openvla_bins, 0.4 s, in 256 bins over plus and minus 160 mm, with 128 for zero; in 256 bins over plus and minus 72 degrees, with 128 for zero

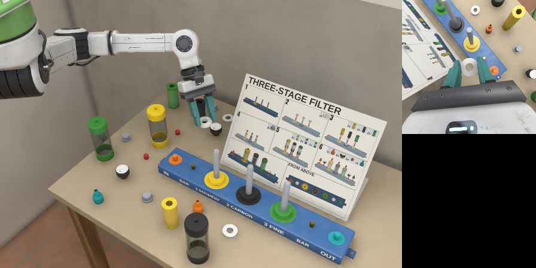R 12 -43 1237, 25 94 23, -90 31 -30, 38. Base. Camera 1002, -3 -74 -68

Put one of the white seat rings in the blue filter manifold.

147 168 84 128 128 128 90 128 128 128
